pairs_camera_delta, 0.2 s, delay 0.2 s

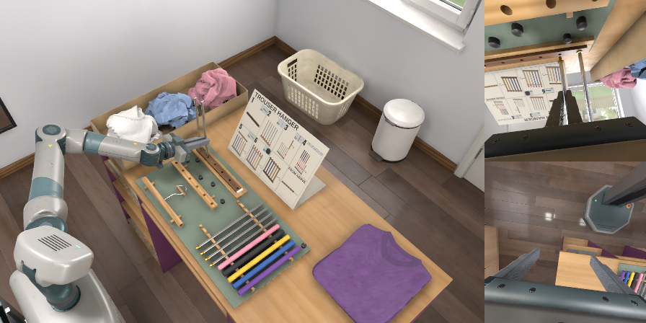R 119 589 976, 0 63 78, -62 -61 49, 128. L -151 -86 1739, 74 -24 63, -62 -61 50, 8. Base. Camera 1442, 0 -63 -78

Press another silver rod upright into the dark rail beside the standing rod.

R: position x=+0 y=+0 z=+0 | L: position x=+0 y=+4 z=+6 grip=-8 | base forward=+0 left=+0 turn_left=+0.0
